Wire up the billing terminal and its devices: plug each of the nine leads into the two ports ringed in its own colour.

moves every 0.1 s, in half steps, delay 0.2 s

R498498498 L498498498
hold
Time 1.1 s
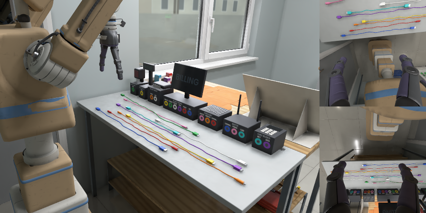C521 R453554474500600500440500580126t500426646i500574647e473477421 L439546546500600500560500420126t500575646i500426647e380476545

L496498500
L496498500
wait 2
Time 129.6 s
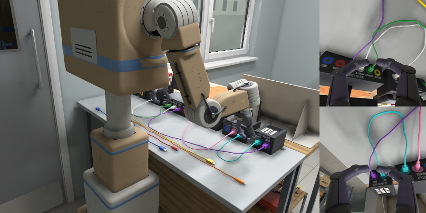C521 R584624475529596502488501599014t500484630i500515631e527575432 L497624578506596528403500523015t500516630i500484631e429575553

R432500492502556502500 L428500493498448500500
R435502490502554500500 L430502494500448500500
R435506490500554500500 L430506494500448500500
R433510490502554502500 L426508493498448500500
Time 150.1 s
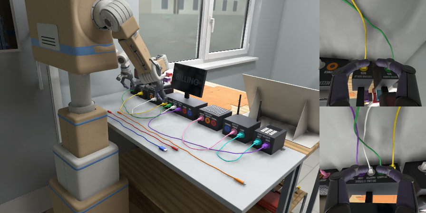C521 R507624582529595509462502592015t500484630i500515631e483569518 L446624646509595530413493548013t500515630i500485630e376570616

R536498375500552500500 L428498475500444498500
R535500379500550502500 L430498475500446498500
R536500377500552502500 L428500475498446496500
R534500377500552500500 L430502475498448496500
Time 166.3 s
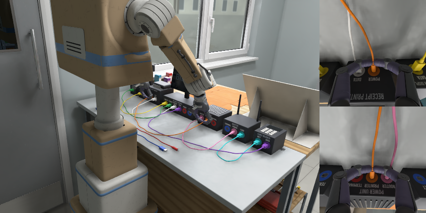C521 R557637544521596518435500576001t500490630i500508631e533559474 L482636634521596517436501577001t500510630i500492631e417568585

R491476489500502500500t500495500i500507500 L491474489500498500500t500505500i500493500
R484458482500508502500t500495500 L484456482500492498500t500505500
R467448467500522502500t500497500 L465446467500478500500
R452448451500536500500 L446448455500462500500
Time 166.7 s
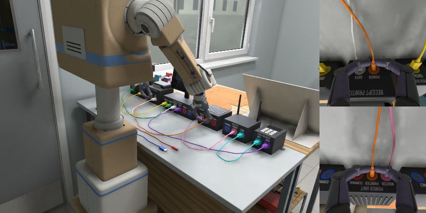C521 R555631542521596517439500579012t500485630i500514631e532561471 L479630631521596518433501574012t500515630i500486630e416570581

R451462443500546500500 L439464448500450500500
R453482441498552500500 L441482448500446502500
R451492443498554500500 L442492450500444502500
R451496445500554500500 L444496451500444500500
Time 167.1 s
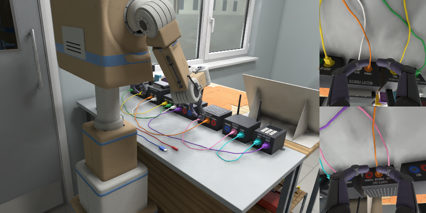C521 R545624529526596509470500595014t500484630i500515631e517571466 L466624620513596524411501545014t500516630i500485631e410576566

R451498445500554500500 L446498451500446500500
R453498445498554502500 L446500453498446502500
R455500446498554502500 L446500453498446502500
R455502446500554500500 L446502453500444500500
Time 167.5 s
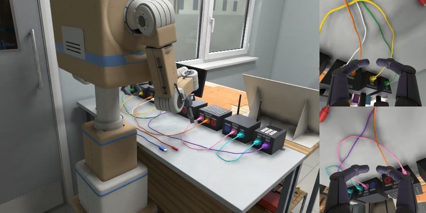C521 R534624517526597497511500599014t500484630i500515631e505576460 L453624610502596527400501504014t500516630i500485631e399578560

R455506448500552500500 L446504453500446500500
R453510445500552500500 L444508451498446500500
R453514443500550500500 L442514450498448500500
R453518443500548500500 L444518453500450500500
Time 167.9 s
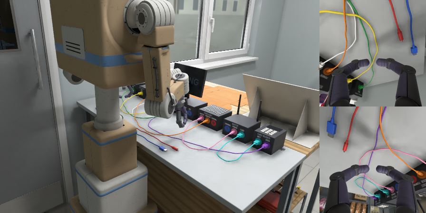C521 R525626507524596489544499590014t500484630i500515631e497578452 L443626601493596525405501468014t500516630i500485631e388577557

R458520450500540502500 L450518457500456500500
R466520459500532502500 L457518464500466500500
R475516470500522500500 L468516473498476500500
R482512476500514500500 L478512480498484500500
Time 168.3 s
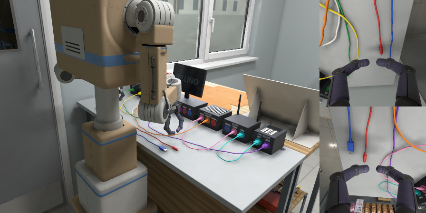C521 R516630496519597482570500572014t500484630i500515631e493578443 L431630592485597521420501439014t500516630i500485631e378574555

R489506487500508502500 L489506487500492500500
hold
R500498498500500500500
hold
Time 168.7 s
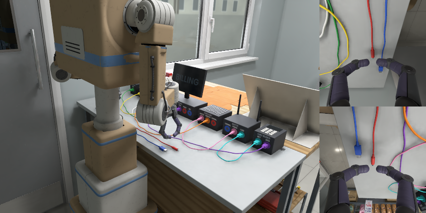C521 R514632493517597481575500566014t500484630i500515631e492578441 L428632589483597520425501434014t500516630i500485631e375573554

hold
R505512494t500495500i500506500
R509528489t500494500
R511538487
R509542489
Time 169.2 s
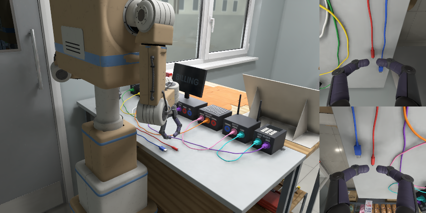C521 R515634493517597480575500567019t500482630i500518631e494578440 L428632589483597520425501434014t500516630i500485631e375573554

R505536494
R504526496
R508512503
R513502509
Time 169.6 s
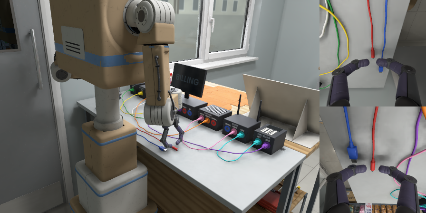C521 R517643491517596480575500567026t500478630i500521631e500578438 L428632589483597520425501434014t500516630i500485631e375573554

R515498513
R513494511
R507482507
R498470502
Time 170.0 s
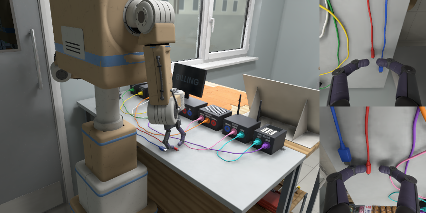C521 R519644493517597480575500567026t500478630i500521631e502578441 L428632589483597520425501434014t500516630i500485631e375573554

R486464501e471502507
R480464500e469502509
R482470502
R486482503
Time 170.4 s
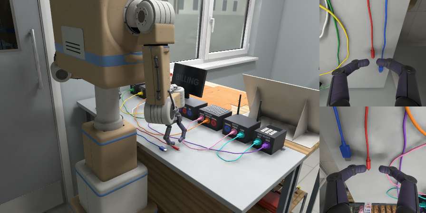C521 R518638494517597481575500567026t500478630i500521631e496578442 L428632589483597520425501434014t500516630i500485631e375573554

R492492501
hold
hold
R500498498
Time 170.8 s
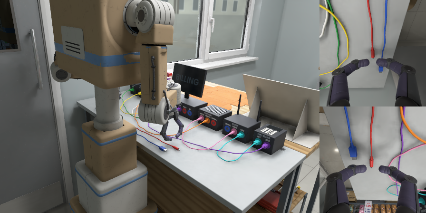C521 R516635495517597481575500567026t500478630i500521631e494578443 L428632589483597520425501434014t500516630i500485631e375573554

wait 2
R498512496500498500500t500506500i500495499 L500514496500498502500
R498526496 L502532496
R498532498500498498500t500501500i500499500 L502538498
R498532498t500501499i500497499 L502538498
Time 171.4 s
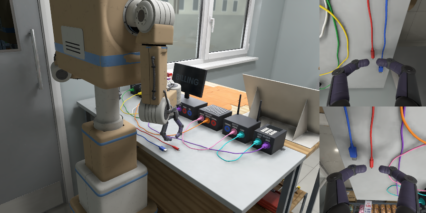C521 R516637495517597481574500567021t500481630i500519631e496578442 L429635589482596519426500433014t500516630i500485631e376573556

R500528498502498500500t500501500i500498500 L500534496
R498520498t500500499i500497499 L498526498
R498514498t500501501i500499501 L498518498
R500510498t500501500i500498499 L498512498
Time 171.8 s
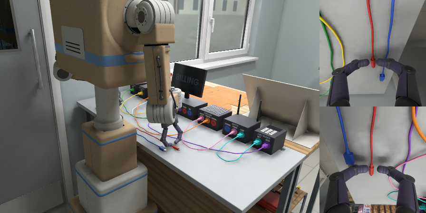C521 R516644495518596481573500568016t500483630i500516630e501578442 L429643589482596520426500433014t500516630i500485631e376573560

R500504498t500503499i500495498
Rt500500501i500500501 L500500498
hold
Li500499501
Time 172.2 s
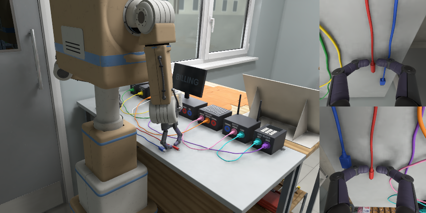C521 R516645495518597481573499568011t500485629i500513629e502578442 L429645589482596519426500433014t500516629i500485630e376573561

Rt500499502i500503501 Lt500500501
hold
Ri500503501
Rt500498502i500503501
Rt500504502i500497501 Lt500496501i500504501
Rt500504501i500496501
Lt500496500i500505500
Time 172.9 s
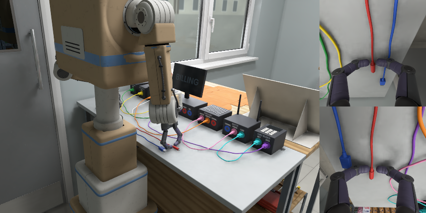C521 R516645495518597481573499568012t500486629i500515630e502578442 L429645589482596519426500433012t500515630i500486630e376573561

R498500496t500503500i500495500 Lt500497500i500505500
Ri500495500 Lt500497500i500505500
Rt500500501i500498500 Lt500502500i500500501
Rt500500499i500497499 Lt500499499i500503498
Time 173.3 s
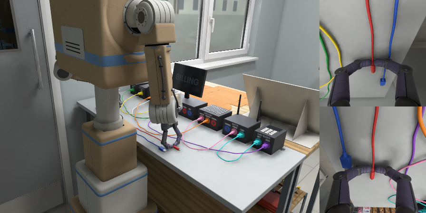C521 R515645495518597482573499568003t500490630i500510630e502578442 L429645589482597519426500433003t500510630i500491630e376573561

Rt500503498i500494497 Lt500497498i500507496
Rt500504498i500492496 L498498498t500495498i500508496
R498496496t500504498 L498492498
R500486498 L500484498t500497499i500506498
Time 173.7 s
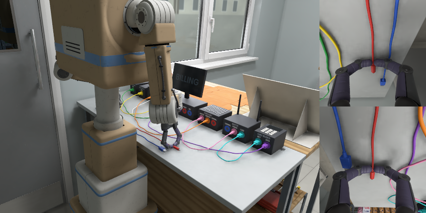C521 R515645495518597481573499568001t500490629i500508630e502578442 L429645589482597519426500433001t500510629i500492630e376573561

R506464501t500503499i500495498 L506466499t500498500i500504499
R514446503t500501500i500497499 L514446501i500503499
R535436507t500502499 L537434507
R559434514t500503499i500495498 L561434514i500504498
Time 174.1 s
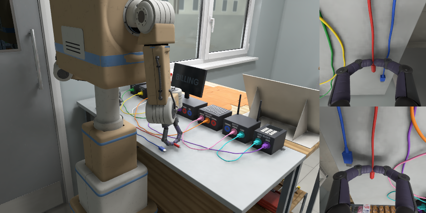C521 R518637495518597482573499568002t500490630i500509631e498578442 L431637589483597519426500433002t500510630i500492631e377573558

R577446517498502500500t500504498i500494497 L579448517500498502500t500497498i500505497
R583462520i500493496 L583464518i500504498
R571476519t500505498 L573476517500498500500
R551484513t500504498 L555484511
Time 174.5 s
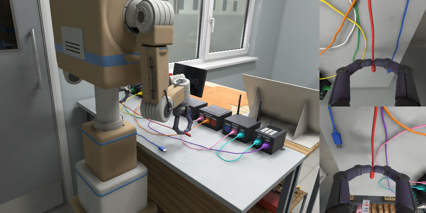C521 R532628499517597481574500568001t500490630i500508631e498578451 L446628593482597519426499433002t500510630i500492631e394577560

R526490504t500502499i500496498 L526490504
hold
L498498498
hold
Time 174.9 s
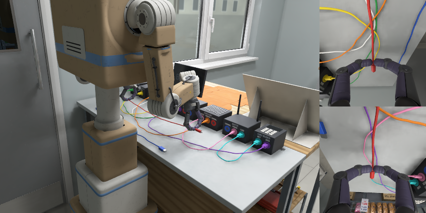C521 R540626501517597481574500568001t500490630i500508631e502577454 L454626595482597519427500432002t500510630i500492631e401577562

hold
hold
hold
L498500500
hold
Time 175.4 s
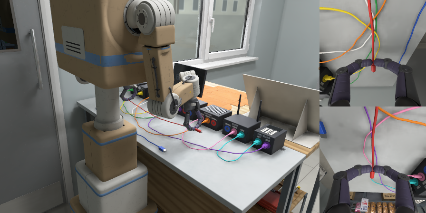C521 R540626501518597481574500568001t500490630i500508631e502577454 L454626595482597519427500432002t500510630i500492631e401577562

hold
hold
hold
B500496500
B499484500
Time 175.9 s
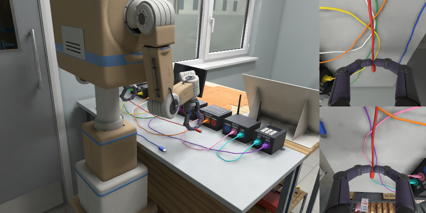C521 R540626501518597481574500568001t500490630i500508631e502577454 L454626595482597519427500432002t500510630i500492631e401577562

B498471500
B498465500
B499469500
B499481500
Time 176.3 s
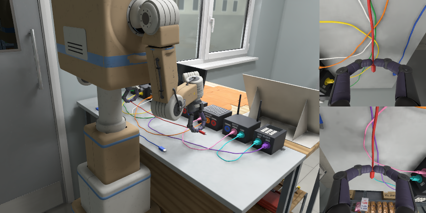C521 R546626492518597481574500568001t500490630i500508631e508577445 L460626586482597519427500432002t500510630i500492631e407577554

hold
hold
hold
hold
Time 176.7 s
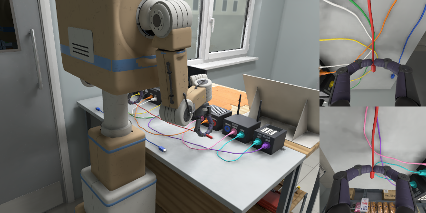C521 R549626489518597481574500568001t500490630i500508631e511577442 L463626583482597519427500432002t500510630i500492631e410577550

hold
hold
hold
hold
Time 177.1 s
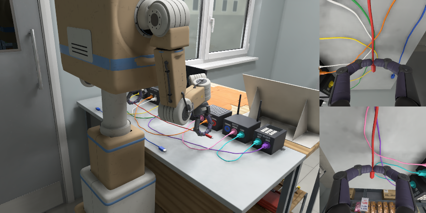C521 R549626488518597481574500568001t500490630i500508631e511577441 L463626582482597519427500432002t500510630i500492631e410577550

R505496509500490500500 L514496501500510500500
R514496517500478500500 L534496501500522500500
R523498528500466498500 L554496503502534500500
R529498537500456498500 L568496502502546500500
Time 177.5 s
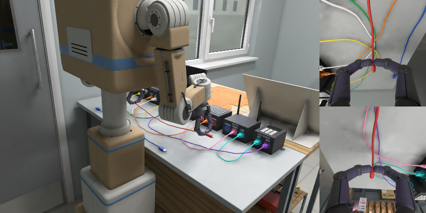C521 R550625491519597482568500573001t500490630i500508631e513577443 L467626583484597520422500438002t500510630i500492631e413577551

R526496541500452500500 L572496499500552498500
R522496542500452500500 L569496494500552498500
R516496544502448498500 L569496488502552498500
R510498541502450498500 L568496486502552498500i500505497
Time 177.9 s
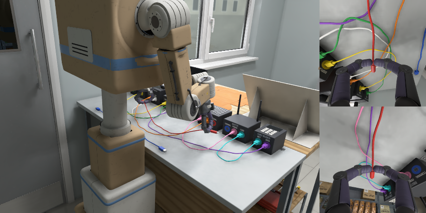C521 R557625501525596491534500594001t500490630i500508631e519575447 L484626583494596526403500476002t500510630i500492631e422576555

R506498543500450498500 L564496482500552500500i500504498
R500498544500450498500 L562498478500552500500i500505497
R494500544502450500500 L561500473500552498500i500504498
R490500543502450500500 L559500469500554498500i500505497
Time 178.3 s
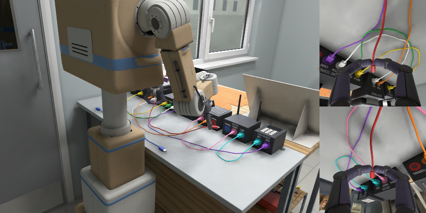C521 R558626510528596500501500600001t500490630i500508631e525572450 L497626580503596528401500511002t500510630i500492631e430574557

R490502545500450498500 L557502467500552498500t500496498i500506497
R488506545500450500500 L555506469500550498500t500497498i500505497
R490512543502452500500 L555512473500550500500t500497499i500504498
R494516540502456500500t500503498i500495497 L550516479500546500500t500497498i500505497
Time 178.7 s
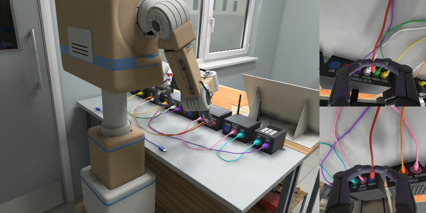C521 R556627521527596511463500593001t500490630i500508631e531569453 L511627573514596525413500549001t500510630i500492631e437571560

R501524534500464500500t500504498i500494497 L545524486500538498500t500496498i500506497
R503530528500470500500i500493496 L537530493500532498500i500507496
R506528521502480500500t500505497 L524528500500520498500
R507522513502488500500i500492495 L514522503500512498500t500495497i500508495
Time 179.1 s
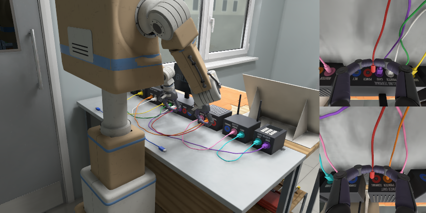C521 R556633529523596518439500579001t500491630i500508631e539563457 L521633570521596521431499572001t500510630i500492631e445565564

R507512507 L508512505
R508502505i500493496 L505502507i500507496
R504498504t500503499i500495498 L504498504t500497499i500505498
R502496502t500502499i500496498 L502496502t500498499i500504498
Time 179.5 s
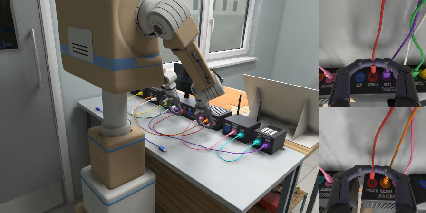C521 R559637531522596520435499576001t500491630i500508631e541561458 L524637571522596519435500576001t500510630i500492631e448563565

L500496500
L500496500
hold
hold
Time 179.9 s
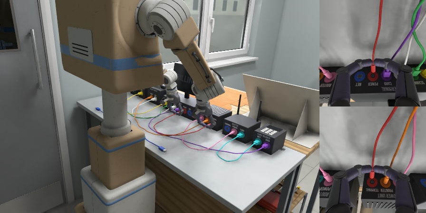C521 R559637532522596520435499576001t500490630i500508631e541561459 L525637572522595519435500576001t500510630i500492631e448563565

hold
hold
L496496498
hold
L496496500
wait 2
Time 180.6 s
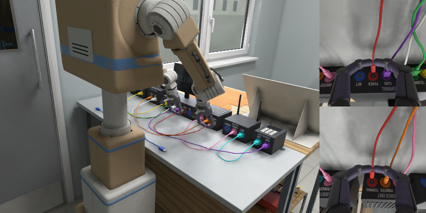C521 R559637532522596520435499576001t500490630i500508631e541561459 L525636571522595519435500576001t500510630i500492631e448563565

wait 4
R498496500 L500496500
R502496504502498498500 L506498501498498502500
R503498506 L508498501
R506498505500500498500 L508496503500498502500
R505496507500500498500 L508496505
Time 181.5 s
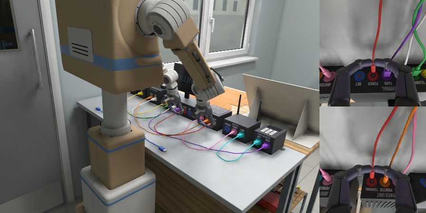C521 R559637533522595521434499575001t500490630i500508631e541561459 L526637572521596519434500575001t500510630i500492631e450562565

R505496507 L508496505
R506496505 L506498505
R506496505 L505496507
R507496507 L505496507
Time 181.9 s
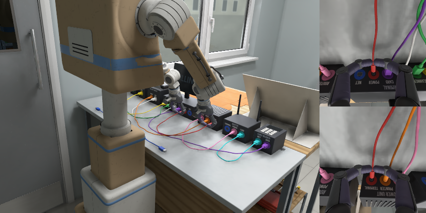C521 R561637534523595521434500575001t500490630i500508631e542560461 L528637573521596519434499575001t500510630i500492631e453560565

R507496507 L505496507
R506496505 L505496507
R507496507t500503498 L507496507
R509496509i500494497 L509496509t500496498i500506497
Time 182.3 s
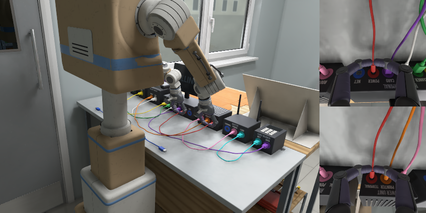C521 R563637536523595521434500575001t500490630i500508631e542558463 L529637574521596519434499575001t500510630i500492631e455559565

R511496509t500504498 L511494509
R513494511i500493496 L513494511i500507496
R500498500500500500500t500505497i500492495 L500498500500500500500t500495497i500508495
R494498497500500500500 L498494498
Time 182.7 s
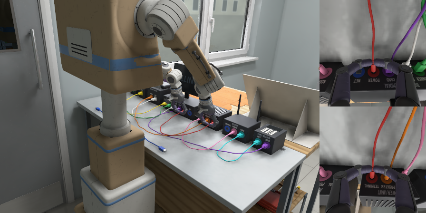C521 R564637536523595521434500575001t500490630i500508631e542557465 L530637575520596519434499575001t500510630i500492631e457557564

hold
L498494500500500498500
hold
hold
